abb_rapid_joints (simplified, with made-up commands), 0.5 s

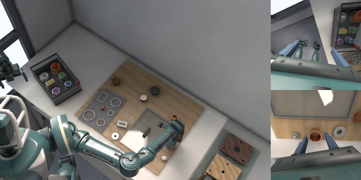R joints 87 142 -100 77 96 -79 -113, -76 -713 858, 0 0 -100, 74 -68 0, 58. L joints 108 5 -91 75 -73 95 -109, 463 -42 1028, 0 0 -100, 0 -100 0, 110. Torso joints 336. Base. Camera -528 -288 2386, 46 -21 -86, -36 -93 3
T_ROB_R: MoveAbsJ [86.5,141.8,-99.8,77.1,95.5,-78.8,-113.0], v10, fine, tool0;
T_ROB_R: g_MoveTo 57.7;
T_ROB_L: MoveAbsJ [107.7,4.6,-91.2,74.7,-73.1,94.8,-109.3], v10, fine, tool0;
T_ROB_L: g_MoveTo 110.0;
Set_torso [335.9];
Set_base [0.0,0.0,0.0];

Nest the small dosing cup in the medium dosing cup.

T_ROB_R: MoveAbsJ [86.8,141.9,-100.2,77.1,95.4,-78.5,-113.1], v10, fine, tool0;
T_ROB_R: g_MoveTo 38.7;
Set_base [-0.1,-0.1,0.0];
